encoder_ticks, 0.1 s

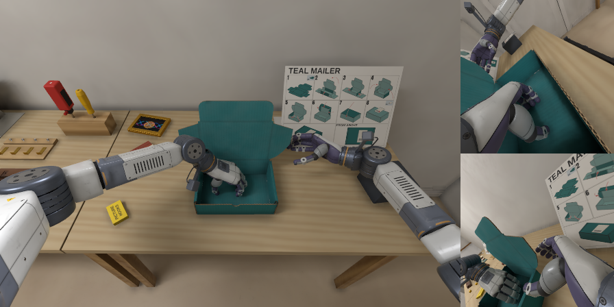R joints 30 40 -31 69 127 -52 -8, 606 -196 132, -14 96 -26, 99 15 0, 70, tips 15 4 124, 21 89 125, 4 90 125, -13 89 122, -27 90 109. L joints 61 26 -85 78 93 -49 -49, 527 8 17, 1 0 -100, 0 100 0, 51, tips 15 -11 124, 21 -78 125, 4 -77 125, -12 -76 121, -28 -79 109. Torso joints 691. Base. Head 0 48. Camera 126 0 651, 67 0 -74, 0 -100 0
2385,2498,1691,2834,3497,1460,1957,70,15,4,124,21,89,125,4,90,125,-13,89,122,-27,90,109,2737,2339,1085,2938,3103,1490,1495,51,15,-11,124,21,-78,125,4,-77,125,-12,-76,121,-28,-79,109,691,0,0,2048,2050,2595

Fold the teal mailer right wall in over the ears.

2360,2504,1690,2882,3487,1493,1974,70,15,4,124,22,90,125,4,89,125,-13,90,122,-27,92,109,2725,2335,1083,2921,3107,1492,1478,54,15,-11,125,21,-80,125,4,-78,125,-12,-76,121,-27,-78,109,691,0,0,2048,2050,2595
